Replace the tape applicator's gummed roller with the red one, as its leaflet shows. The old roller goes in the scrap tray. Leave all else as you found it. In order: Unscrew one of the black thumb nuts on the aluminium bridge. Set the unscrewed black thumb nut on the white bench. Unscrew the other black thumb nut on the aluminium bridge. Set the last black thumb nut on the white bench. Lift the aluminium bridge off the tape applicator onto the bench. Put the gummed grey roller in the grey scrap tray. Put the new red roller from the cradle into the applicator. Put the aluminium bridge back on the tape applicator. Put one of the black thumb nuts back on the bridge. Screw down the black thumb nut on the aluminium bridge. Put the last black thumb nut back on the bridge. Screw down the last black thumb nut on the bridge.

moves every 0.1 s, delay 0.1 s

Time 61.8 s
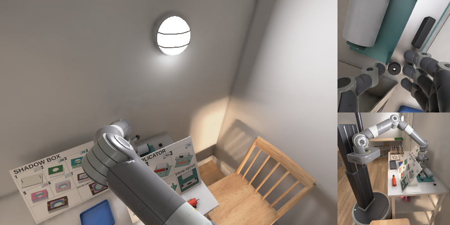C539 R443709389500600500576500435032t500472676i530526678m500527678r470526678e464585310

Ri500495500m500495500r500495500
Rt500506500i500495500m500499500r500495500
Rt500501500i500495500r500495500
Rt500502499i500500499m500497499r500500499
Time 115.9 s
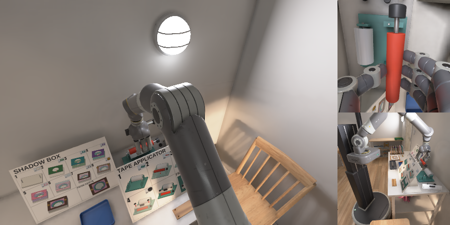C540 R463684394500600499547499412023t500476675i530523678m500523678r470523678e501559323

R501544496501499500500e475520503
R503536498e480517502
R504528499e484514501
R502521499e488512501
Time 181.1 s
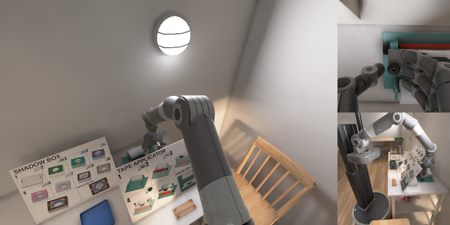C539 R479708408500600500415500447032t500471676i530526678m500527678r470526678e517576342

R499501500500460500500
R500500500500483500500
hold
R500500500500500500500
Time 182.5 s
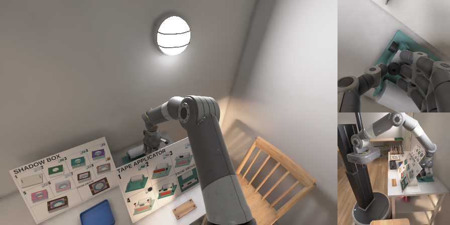C539 R478709408500600500449500414021t500477676i530519677m500522678r470517678e522578344

R500500499500515500500t500513495
R501500499500538500500t500512496m500489497r500497499
R500500499500551500500i500498500m500488497
R500500498500555500500m500487496
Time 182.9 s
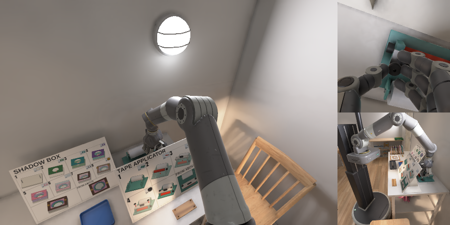C539 R479709409500600500415500447020t500479675i530514676m500522679r470512676e519577343

R500500498500556500500r500499500
R499500498500555500500i500499500
R499500499500556500500e480497492
R499500499500557500500
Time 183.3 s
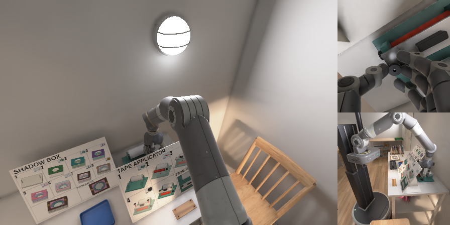C539 R479709408500600500402500519020t500479675i530513676m500522679r470511676e513576341

R499500499500557500500
R499500499500557500500
R499500499500558500500
R498500500500558500500
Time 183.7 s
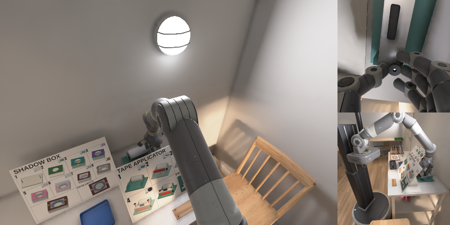C539 R479709408499600500453500588020t500479675i530513676m500522679r470511676e505575338

R499500500500557500500
R499500500500557500500
R499500501500558500500
R499500501500558500500
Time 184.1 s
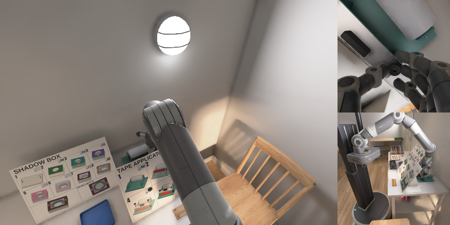C539 R479709408499600501539500592020t500479675i530513676m500522679r470511676e496576334

R499500501500557500500e477509490
R500500501500557500500
R500500501500558500500
R500500501500558500500
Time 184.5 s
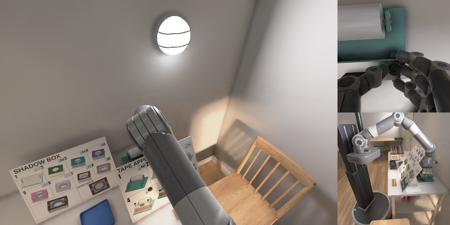C539 R478709408500600501596500527020t500479675i530513676m500522679r470511676e486579330

R501500501500557500500
R501500501500557500500
R501500501500557500500
R501500500500556500500
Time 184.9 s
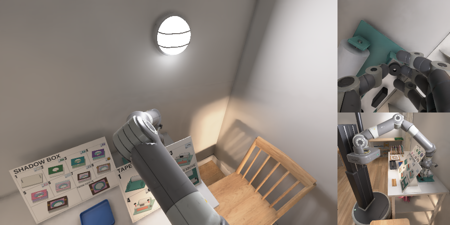C539 R478709408500600500581500442020t500479675i530513676m500522679r470511676e478585326

R501500500500548500500
R501500500500527500500m500486496r500499500
hold
hold
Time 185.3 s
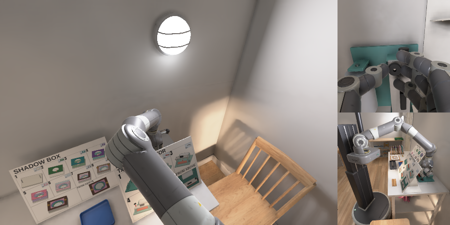C539 R478709409500600500537500407020t500479675i530513676m500522679r470510676e472590323

R501499500t500510497m500487496
R501498500500496500500t500505499m500494499
R501497499500476500500t500499500m500501500r500501500
R501496499501455500500t500498500i500502500m500502500r500502500
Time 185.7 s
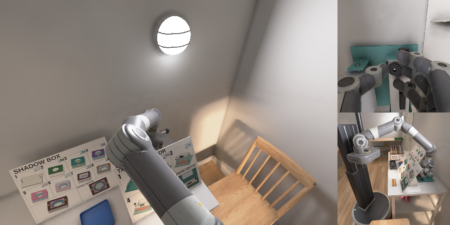C539 R478709408500600500545500411020t500479676i530513676m500523679r470510676e472590323

R501496500501446500500t500497499i500504500m500503499r500504500
R499497499500443500500t500497499i500505500m500504499r500505500
R499499499500442500500t500494499i500509501r500512501e517487508
R500499500500442500500t500496500i500509502r500512502
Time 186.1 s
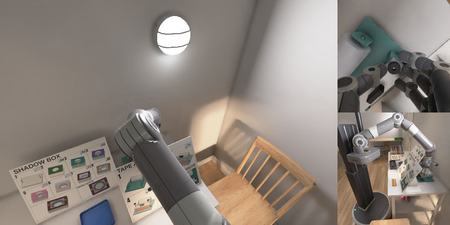C539 R478707408500600501599500484029t500474675i530518676m500526678r470516676e481582327

R500499499500443500500i500508502r500510502
R500500499500443500500t500499501
R501500500500442500500m500499500r500503501
R501500500499443500500
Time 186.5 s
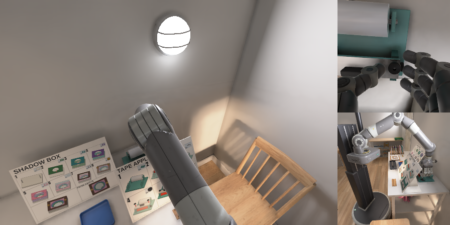C539 R478707408500600501581500558032t500472676i530525678m500527678r470525678e488578330

R501499500499443500500i500501500
R501499499500443500500
R500500499500442500500
R500500500500442500500
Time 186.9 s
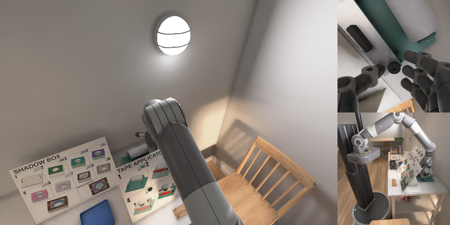C539 R479707408500600500494500600032t500471676i530526678m500526678r470526678e499575335

R501500501500443501500
R501500500499443500500
R501500500500443500500
R500500500500443500500
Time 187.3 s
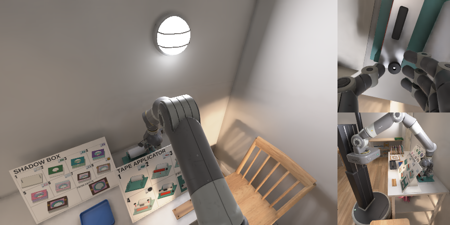C539 R479707408500600500419500558032t500471676i530526678m500526678r470526678e509574339

R500500501500444500500
R500502501500445500500e513504507
R500502500500445500500
R500502500500445500500
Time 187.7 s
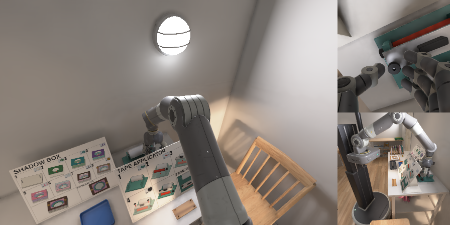C539 R479708408500600500403500476032t500471676i530526678m500526678r470526678e516576341

R500502500500445500500
R500502501500446500500
R500501501500461500500
R500500500500483500500
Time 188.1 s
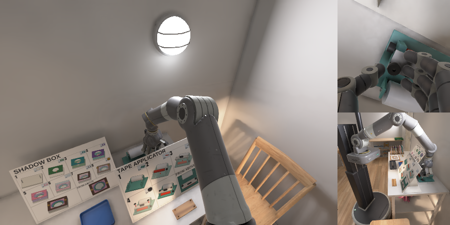C539 R479709409500600500442500418032t500471676i530526678m500526678r470526678e521578344

hold
hold
Rt500501500m500499500r500499500
R500500500500500500500t500505500i500491500m500495500r500495500
Ri500490500
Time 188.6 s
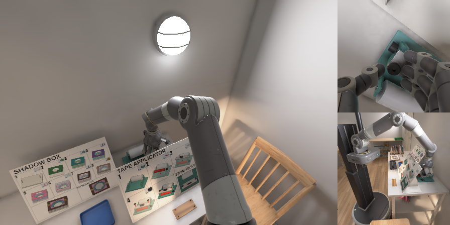C539 R479709408500600500449500414029t500472676i530525678m500525678r470525678e522578344

Rt500505500i500496500m500495500r500495500
Rt500505500i500496500m500495500r500495500
Rt500505500m500500499r500495500
Rt500503499i500498500m500498499r500499500
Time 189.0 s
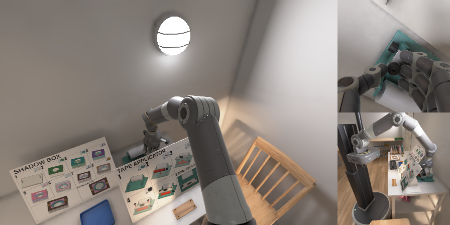C539 R479709408500600500449500414022t500477676i530518678m500522679r470519678e522578344

Rt500508497i500497499m500495498r500498499
Rt500513495i500495498m500491498r500496498
R500500499500515500500t500513495i500494498
R500500499500538500500t500513495i500494498m500489497r500495498
R500500498500551500500m500488496
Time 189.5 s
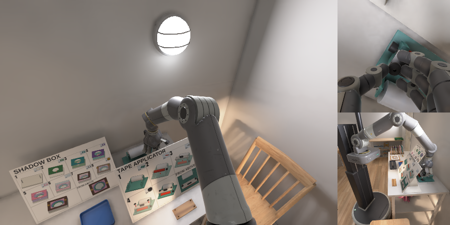C540 R479709409500600500441500419020t500480675i530513676m500523678r470515677e521578344

R499500498500555500500r500497499
R499500498500556500500
R499500498500556500500
R499500498500556500500
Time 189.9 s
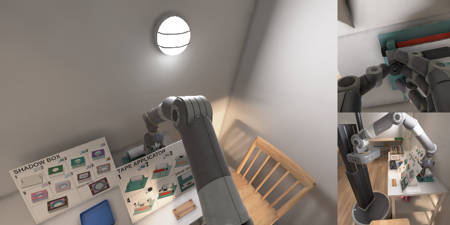C539 R479709408500600500401500487020t500480675i530510675m500523678r470512675e515577342

R498500499500557500500
R498500499500558500500
R498499499500558500500
R498499500500558500500e477501490
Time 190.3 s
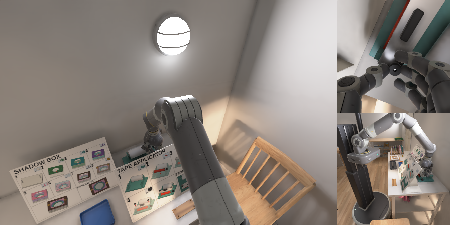C539 R479709408500600500435500576020t500480675i530510675m500523678r470512675e505575338

R498500500500558500500
R498500500500558500500
R499500501500558500500
R499500501500558500500
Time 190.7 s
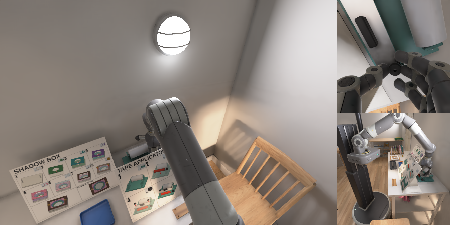C539 R479709408499600500518500598020t500480675i530510675m500523678r470512675e496576334

R499500501500558500500
R500500501500557500500
R500500501500557500500
R500500501500558500500
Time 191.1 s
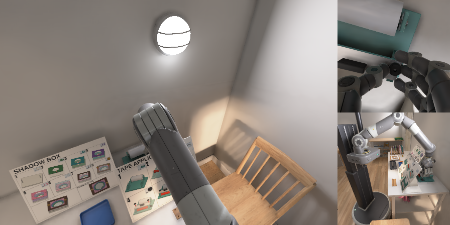C539 R478709408499600500588500548020t500480675i530510675m500523678r470512675e487579330

R501500501500558500500
R501500501500557500500
R501500500500557500500
R502500500500557500500
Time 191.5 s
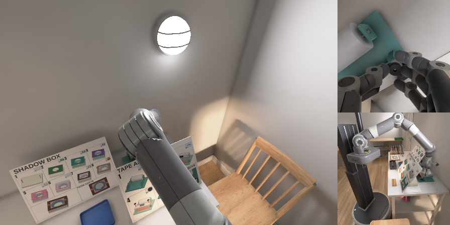C539 R478709408499600500596501472020t500480675i530510675m500523678r470512675e480583327

R502500500500556500500e480517490
R502500500500548500500
R501500499500527500500
hold
